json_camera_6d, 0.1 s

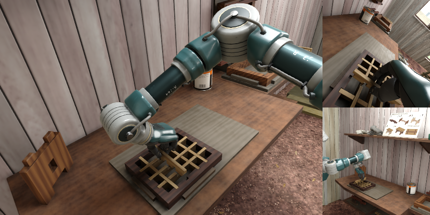R 1 132 642, 12 79 60, 73 -48 49, 5, tips 15 37 124, 24 57 125, 6 57 126, -10 43 56, -22 42 51. Base. Camera 544, -9 -83 -55
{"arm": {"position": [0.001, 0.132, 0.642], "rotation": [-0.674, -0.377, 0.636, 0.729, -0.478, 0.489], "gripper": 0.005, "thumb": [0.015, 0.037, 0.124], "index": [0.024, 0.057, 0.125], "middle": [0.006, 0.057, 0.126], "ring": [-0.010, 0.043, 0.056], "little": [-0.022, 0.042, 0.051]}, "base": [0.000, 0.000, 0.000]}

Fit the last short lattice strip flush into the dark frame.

{"arm": {"position": [0.001, 0.133, 0.643], "rotation": [-0.680, -0.372, 0.632, 0.724, -0.481, 0.495], "gripper": 0.000, "thumb": [0.017, 0.051, 0.120], "index": [0.023, 0.052, 0.124], "middle": [0.006, 0.050, 0.123], "ring": [-0.010, 0.043, 0.056], "little": [-0.022, 0.042, 0.051]}, "base": [0.000, 0.000, 0.000]}
